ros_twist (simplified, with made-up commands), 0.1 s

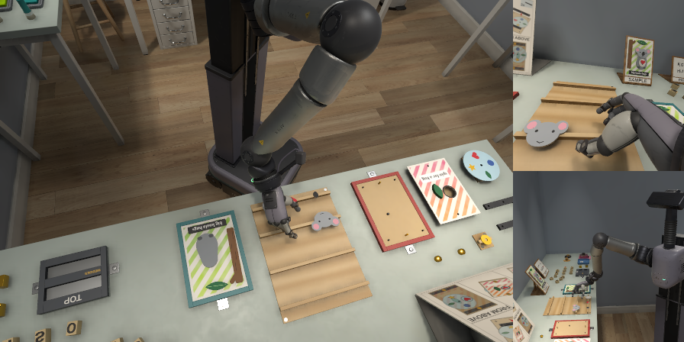R 350 -463 854, 58 23 -78, 36 -93 -1, 37, tips 13 5 105, 12 73 105, 5 36 62, -8 34 55. Base. Camera 357 -728 1526, -21 43 -88, 86 51 5

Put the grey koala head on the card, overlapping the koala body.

twist: {linear: {x: 0.076, y: 0.085, z: -0.025}, angular: {x: -0.02, y: 0.04, z: 0.72}}
gripper: {position: 0.036}
thumb: {thumb_x: 0.000, thumb_y: 0.000, thumb_z: 0.000}
index: {index_x: 0.000, index_y: 0.000, index_z: 0.000}
middle: {middle_x: 0.000, middle_y: 0.000, middle_z: 0.000}
ring: {ring_x: 0.000, ring_y: 0.000, ring_z: 0.000}
cmd_vel: {linear: {x: 0.000, y: 0.000}, angular: {z: 0.00}}
